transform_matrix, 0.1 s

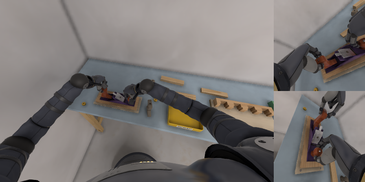R 500 -28 63, 0 0 -100, 71 71 0, 29, tips 15 23 125, 24 67 126, 5 67 125, -10 42 56, -22 42 51. L 565 131 121, 3 0 -100, -93 37 -2, 19, tips 14 -29 124, 23 -62 125, 5 -63 125, -10 -43 56, -22 -42 51. Base. Head -9 55. Camera 122 -12 679, 57 -9 -82, -16 -99 0
right matrix: -0.707 0.708 0.001 0.500 0.708 0.707 -0.004 -0.028 -0.003 -0.002 -1.000 0.063; gripper: 0.029; thumb: 0.015 0.023 0.125; index: 0.024 0.067 0.126; middle: 0.005 0.067 0.125; ring: -0.010 0.042 0.056; little: -0.022 0.042 0.051
left matrix: -0.367 -0.930 0.027 0.565 -0.930 0.367 0.003 0.131 -0.012 -0.024 -1.000 0.121; gripper: 0.019; thumb: 0.014 -0.029 0.124; index: 0.023 -0.062 0.125; middle: 0.005 -0.063 0.125; ring: -0.010 -0.043 0.056; little: -0.022 -0.042 0.051
base: 0.000 0.000 0.000
head: -0.162 0.953

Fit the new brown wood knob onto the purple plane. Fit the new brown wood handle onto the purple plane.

right matrix: -0.706 0.708 0.000 0.500 0.708 0.706 -0.004 -0.029 -0.003 -0.003 -1.000 0.063; gripper: 0.014; thumb: 0.017 0.044 0.119; index: 0.022 0.055 0.122; middle: 0.005 0.057 0.121; ring: -0.010 0.041 0.057
left matrix: -0.366 -0.930 0.027 0.565 -0.930 0.367 0.003 0.131 -0.012 -0.024 -1.000 0.120; gripper: 0.004; thumb: 0.015 -0.049 0.118; index: 0.022 -0.053 0.123; middle: 0.005 -0.052 0.120; little: -0.022 -0.041 0.051
